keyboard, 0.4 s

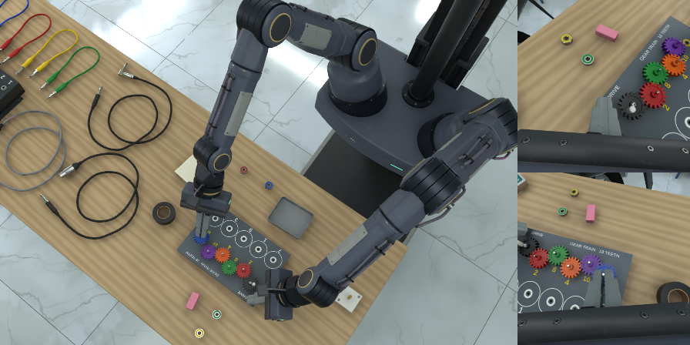R -121 1263 381, -15 82 -56, -96 0 27, 3. L 5 1304 223, -61 79 2, 2 0 100, 0. Base. Camera 1338, 1 92 39, 100 -1 0

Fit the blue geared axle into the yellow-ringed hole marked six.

R> a1 f9 s1 x3
